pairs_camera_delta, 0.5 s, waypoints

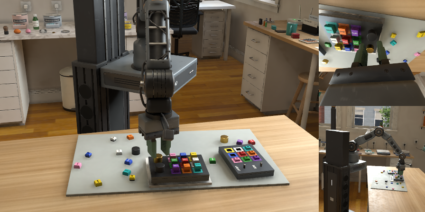R -2 118 1013, -1 92 39, -92 15 -37, 27. Base. Camera 1392, 1 -92 -38

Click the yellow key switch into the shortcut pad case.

position x=-70 y=+49 z=+0 rotation rx=-0.5 ry=+21.7 rz=+9.5 | base forward=+0 left=+0 turn_left=+0.0
